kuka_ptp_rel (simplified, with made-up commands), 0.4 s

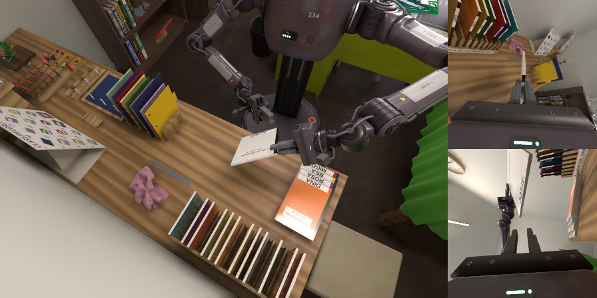R joints 18 46 -83 110 47 31 -56, 403 -1 126, 56 69 46, 34 31 -89, 20. L joints 106 53 -103 96 -27 32 -44, 598 66 275, 26 -84 -48, -46 -55 70, 6. Torso joints 624. Base. Camera 929 99 950, -37 -23 -90, -40 92 -8

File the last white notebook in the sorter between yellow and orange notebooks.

R: PTP_REL {A1 0.06, A2 -10.77, A3 -3.48, A4 -2.51, A5 -1.52, A6 -14.80, A7 -8.36}
L: PTP_REL {A1 4.07, A2 0.95, A3 -2.59, A4 7.66, A5 -0.30, A6 -19.27, A7 -1.37}
L: GRIP(0.3)
